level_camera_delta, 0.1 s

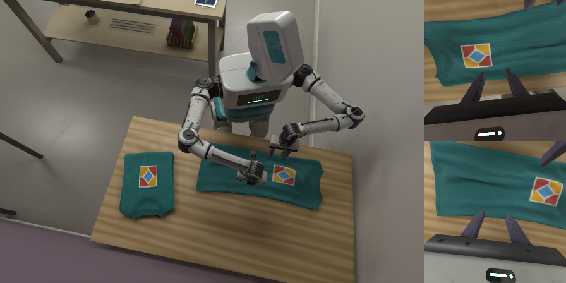R 175 1240 312, 1 100 9, 98 0 -19, 61. L 332 1241 441, -1 100 -8, -98 0 18, 59. Base. Camera 1384, 0 92 39, 100 0 0

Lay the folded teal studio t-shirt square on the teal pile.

R521512501499500500503 L478512502500500500504 B500500500
